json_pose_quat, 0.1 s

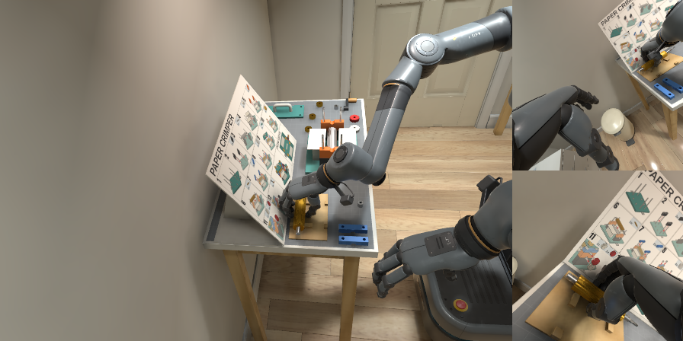R 692 146 825, 12 -1 -99, 99 -5 12, 31, tips 17 23 123, 26 70 124, 6 71 124, -15 70 121. L 479 427 998, 0 0 -100, -100 -1 0, 96, tips 17 13 122, 29 -106 123, 6 -107 125, -18 -107 121. Base. Camera 641 777 1609, 17 -70 -69, -99 -10 -14
{"right": {"position": [0.692, 0.146, 0.825], "rotation": [0.046, 0.724, 0.687, 0.041], "gripper": 0.031, "thumb": [0.017, 0.023, 0.123], "index": [0.026, 0.070, 0.124], "middle": [0.006, 0.071, 0.124], "ring": [-0.015, 0.070, 0.121]}, "left": {"position": [0.479, 0.427, 0.998], "rotation": [0.002, 0.711, -0.703, 0.001], "gripper": 0.096, "thumb": [0.017, 0.013, 0.122], "index": [0.029, -0.106, 0.123], "middle": [0.006, -0.107, 0.125], "ring": [-0.018, -0.107, 0.121]}, "base": [0.000, 0.000, 0.000]}

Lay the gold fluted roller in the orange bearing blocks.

{"right": {"gripper": 0.026, "index": [0.026, 0.067, 0.124], "middle": [0.006, 0.066, 0.124], "ring": [-0.014, 0.067, 0.121]}, "left": {"position": [0.478, 0.427, 0.998]}}
